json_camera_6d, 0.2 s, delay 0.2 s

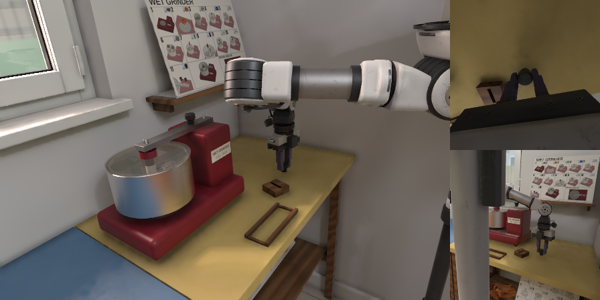R 202 51 1028, 8 92 39, 75 -31 58, 29. Base. Camera 498, -8 -92 -38
{"arm": {"position": [0.202, 0.051, 1.028], "rotation": [-0.654, -0.244, 0.716, 0.752, -0.312, 0.581], "gripper": 0.029}, "base": [0.000, 0.000, 0.000]}

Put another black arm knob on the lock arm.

{"arm": {"position": [0.144, -0.009, 0.994], "rotation": [-0.950, -0.049, 0.308, 0.302, -0.394, 0.868], "gripper": 0.017}, "base": [0.000, 0.000, 0.000]}
